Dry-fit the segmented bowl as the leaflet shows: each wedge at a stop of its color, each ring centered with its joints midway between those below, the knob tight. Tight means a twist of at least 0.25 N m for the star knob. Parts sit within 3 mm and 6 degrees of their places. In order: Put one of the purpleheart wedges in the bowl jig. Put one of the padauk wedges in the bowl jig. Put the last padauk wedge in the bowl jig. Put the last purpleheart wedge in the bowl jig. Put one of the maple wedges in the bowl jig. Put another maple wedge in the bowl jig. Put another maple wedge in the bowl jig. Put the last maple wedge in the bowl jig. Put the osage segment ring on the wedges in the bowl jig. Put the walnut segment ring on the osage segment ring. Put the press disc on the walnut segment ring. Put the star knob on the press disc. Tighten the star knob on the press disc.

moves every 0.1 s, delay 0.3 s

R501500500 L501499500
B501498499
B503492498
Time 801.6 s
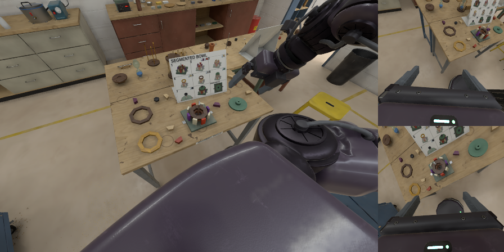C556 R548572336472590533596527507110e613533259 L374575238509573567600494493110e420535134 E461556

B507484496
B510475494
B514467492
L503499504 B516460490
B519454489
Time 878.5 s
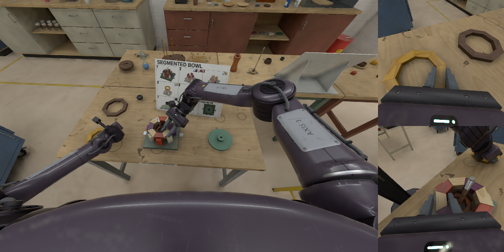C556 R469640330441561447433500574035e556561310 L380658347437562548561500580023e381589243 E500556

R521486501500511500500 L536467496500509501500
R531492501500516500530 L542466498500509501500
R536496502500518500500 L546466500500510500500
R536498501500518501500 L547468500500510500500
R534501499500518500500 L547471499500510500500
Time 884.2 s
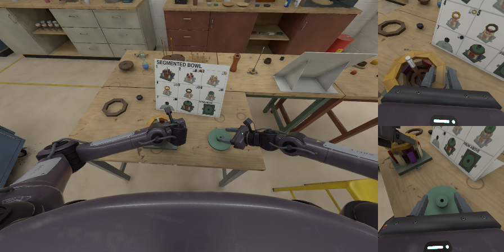C556 R544645333437562547560500580065e629561252 L474637349472562574594501534033e404595281 E500556

L485470514501495500500
L474472525501493500516
L465482532501492500500
L461493534501492500500
L459500533502492500500
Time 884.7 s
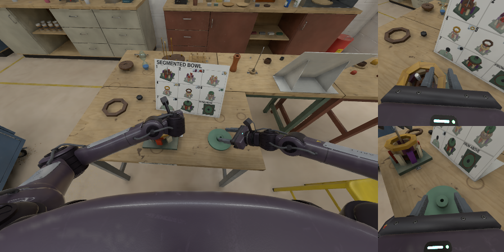C556 R544645333437562547560500580065e629561252 L468624355468561572592501540033e404599277 E500556

L458504532502492501500
L457506531501492501500
L457508530501492500500
L457510529502492500500
L456512528502492500500
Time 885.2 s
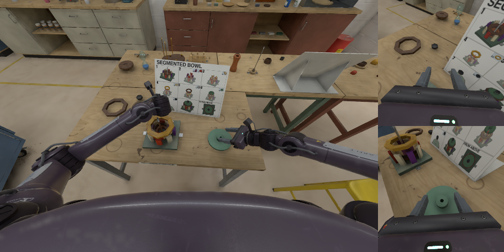C556 R544645333437562547560500580065e629561251 L446624374456560567584501554049e402596277 E500556

L456513526501493500500
L457514525501493500500e503495508
L457514524501492500500e506496509
L457516523501493501500e508495511
L456516523501496501500
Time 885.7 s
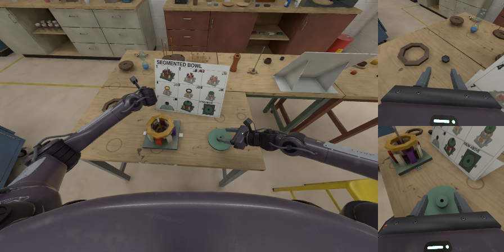C556 R544645333437562547560500580065e629561251 L421631389446558561575500566049e401591281 E500556

L457517521
L459518517
L462517514
L469515508
L476513504
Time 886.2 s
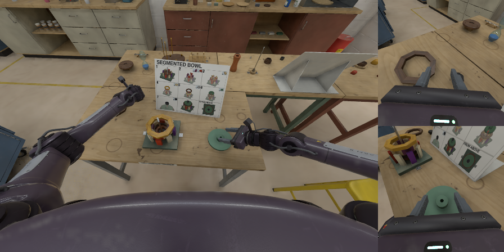C556 R544645333437562547560500580065e629561251 L397641401441557557570500571049e404588285 E500556

L487510501
L495506499
L499503498
hold
hold
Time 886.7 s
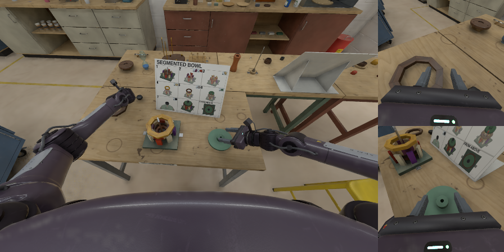C556 R544645333437562547560500580065e629561251 L386648404442557558570500571049e406588287 E500556

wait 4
L501499499
hold
hold
L500498498
hold
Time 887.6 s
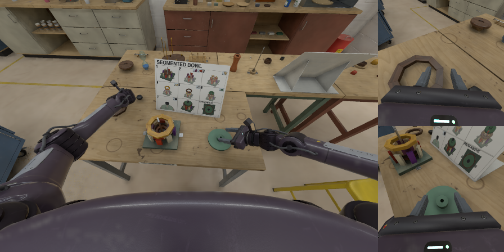C556 R544645333437562547560500580065e629561251 L386648404442557558570500571049e406588287 E500556

L499500498
L498504500
L497508501
L496512502500499500500
L496516502
L497515502
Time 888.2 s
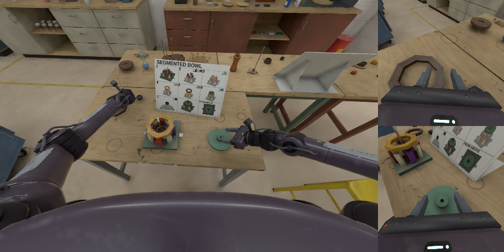C556 R544645333437562547560500580065e629561251 L386650405442557558570500571049e407588288 E500556

L498512500500500499460
L499507499500500499460
L499504498500500500460
hold
L500500498501500500460
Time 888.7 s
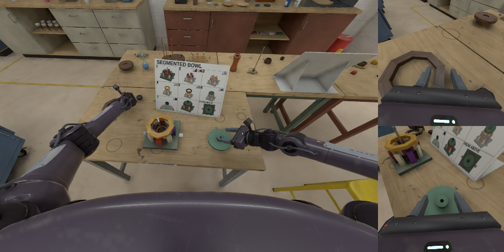C556 R544645333437562547560500580065e629561251 L384658406442558557570500572049e414589291 E500556

L500499498501500500468
hold
hold
hold
hold
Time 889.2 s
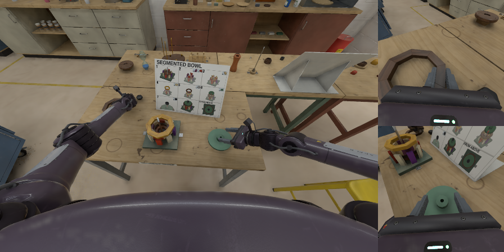C556 R544645333437562547560500580065e629561251 L384658406442557557570499572022e414589291 E500556

hold
L501495498
L505489497
L514479493
L525471489
R500499499 L532467483
L535466478
L536467474
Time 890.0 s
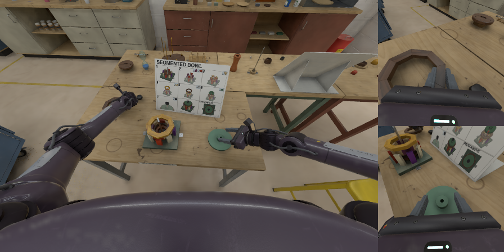C556 R544645332437562547560500580065e630561251 L391651404442557557570499572022e407589287 E500556

L537469473
L537472472499504500500
L538473471499508500500
L539474470500512500500
L539475469500515500500
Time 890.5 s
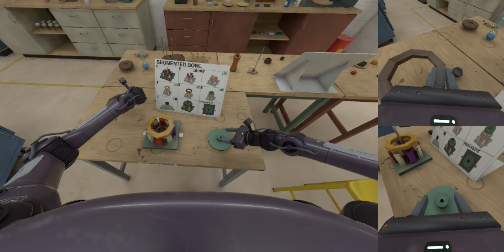C556 R544645333437562547560500580065e629561251 L411634390443558559572499570022e399590279 E500556

L540478469500517500500
L541480468500517500500
L542481468500517500500
L543483467500517500500
L543486467500516501500
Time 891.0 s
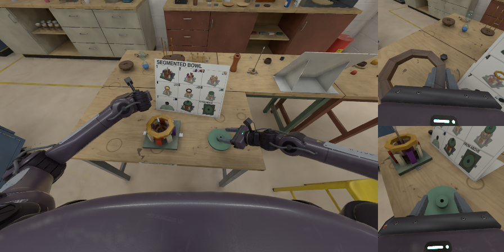C556 R544645333437562547560500580065e629561251 L433621374462557572588499547022e392593269 E500556

L544489466500516501500
L545494466500517500500
L546499467500517500500
L544506469500516500500e494488506
L540513473500515499500e491477514
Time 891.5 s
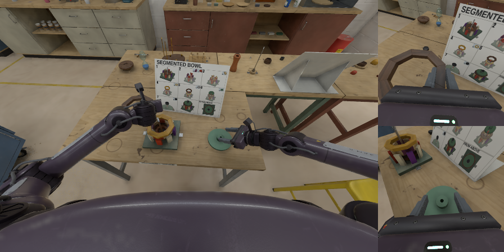C556 R544645333437562547560500580065e629561252 L457615356486557581598500517022e392596263 E500556

L530520480500511499500e492469522
L518524487500506500500
L510525492
L504522496
L501518497
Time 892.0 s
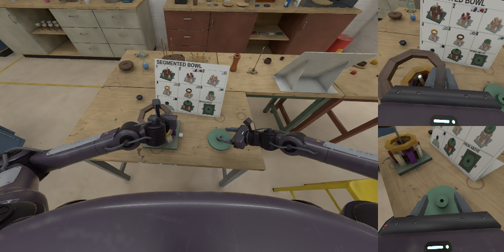C556 R544645333437562547560500580065e629561252 L476623344504557582600499495022e388582273 E500556

L499510498
L499505497
L499501498
hold
hold
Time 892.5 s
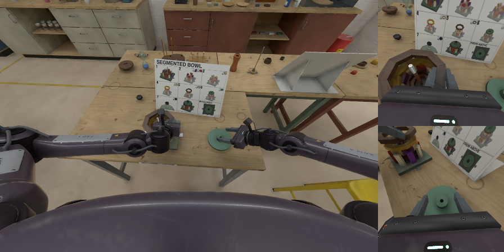C556 R544645333437562547560500580065e629561252 L477630343505557582600499495022e389574280 E500556

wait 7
L499500499
hold
hold
R498503500 L500503499500500501500
R496508501501501499500 L500506499
R495514503 L500507499
R495517503 L499506499
